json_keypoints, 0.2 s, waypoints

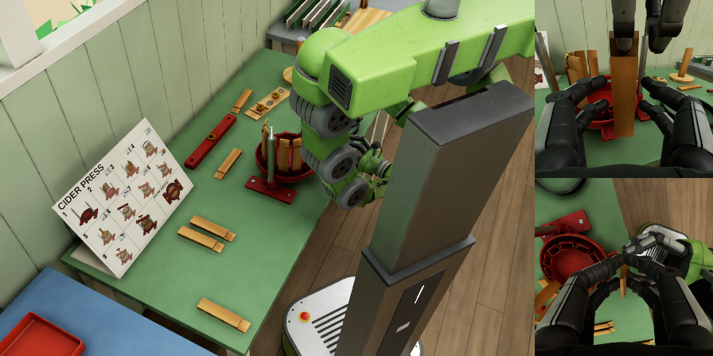R 371 -105 243, 1 -3 -100, -94 -34 0, 0, tips 18 -5 147, 18 8 146, -18 9 147, -18 -11 147. L 355 -92 175, 94 34 0, 34 -94 0, 43, tips 18 29 147, 18 -29 146, -18 -29 146, -18 29 146. Base. Camera -535 647 1228, 60 -31 -73, -46 -89 0
{"right": {"points": [369.4, -100.8, 363.3, 380.2, -101.2, 243.4, 361.3, -108.0, 243.4], "thumb": [18.4, -4.8, 146.5], "index": [18.4, 7.9, 146.4], "middle": [-18.4, 9.2, 147.0], "ring": [-18.4, -11.1, 146.8]}, "left": {"points": [241.6, -132.9, 175.3, 365.2, -122.0, 175.1, 344.0, -62.9, 175.2], "thumb": [18.4, 29.4, 146.7], "index": [18.4, -29.4, 146.5], "middle": [-18.4, -28.9, 146.4], "ring": [-18.4, 29.4, 146.3]}, "base": [0.0, 0.0, 0.000]}

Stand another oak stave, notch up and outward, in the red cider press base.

{"right": {"points": [369.4, -100.8, 363.5, 380.1, -101.2, 243.5, 361.3, -107.9, 243.5], "thumb": [18.4, -1.4, 144.8], "index": [18.4, 3.9, 144.4], "middle": [-18.4, 1.7, 144.1], "ring": [-18.4, -4.8, 144.6]}, "left": {"points": [242.0, -132.9, 175.6, 365.5, -121.8, 175.3, 344.3, -62.9, 175.5], "thumb": [18.4, 28.7, 146.7], "index": [18.4, -29.6, 146.4], "middle": [-18.4, -28.4, 146.3], "ring": [-18.4, 29.9, 146.2]}, "base": [0.1, 0.1, 0.000]}
